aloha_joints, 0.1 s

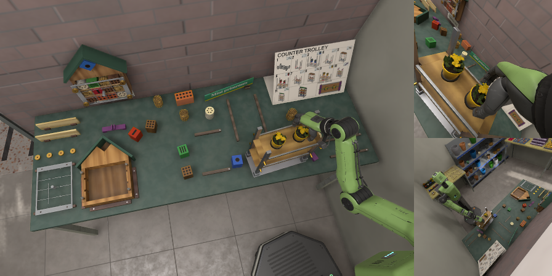R joints 35 -6 101 -100 -9, 608 -107 328, 0 -1 -100, 98 18 0, 69, tips 13 4 124, 21 88 126, 4 88 125, -10 35 61. Torso joints 815. Base. Camera 347 440 1381, 35 -16 -92, -42 -91 -1
[0.616, -0.099, 1.758, -1.737, -0.153, 0.71, 0.013, 0.004, 0.124, 0.021, 0.088, 0.126, 0.004, 0.088, 0.125, -0.010, 0.035, 0.061, 0.815, 0.000, 0.000, 0.000]

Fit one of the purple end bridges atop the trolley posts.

[0.671, -0.099, 1.776, -1.810, -0.148, 0.71, 0.013, 0.004, 0.124, 0.021, 0.087, 0.126, 0.004, 0.088, 0.125, -0.010, 0.035, 0.061, 0.815, 0.000, 0.000, 0.000]
